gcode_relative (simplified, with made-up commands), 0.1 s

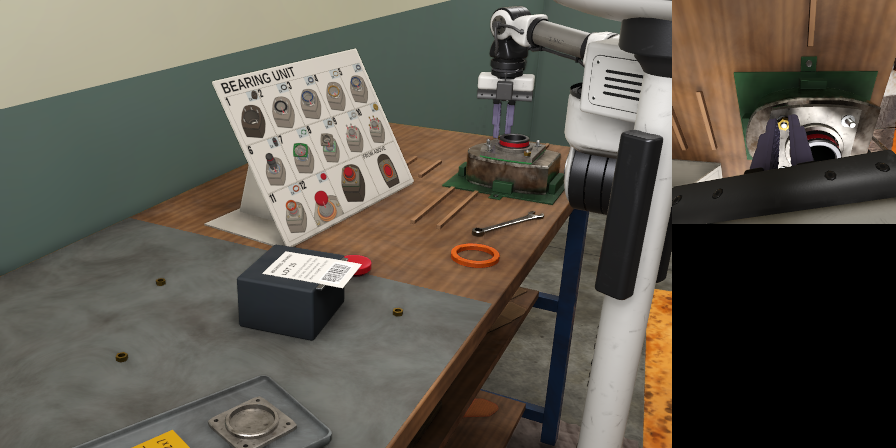R 733 -390 946, 0 0 -100, -82 -58 0, 13. Base. Camera -245 845 1360, 72 -58 -38, -63 -78 0

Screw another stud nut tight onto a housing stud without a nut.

G91 G1 X0.1 Y0.0 Z0.0 A-0.2 B0.4 C-11.5 S10.4
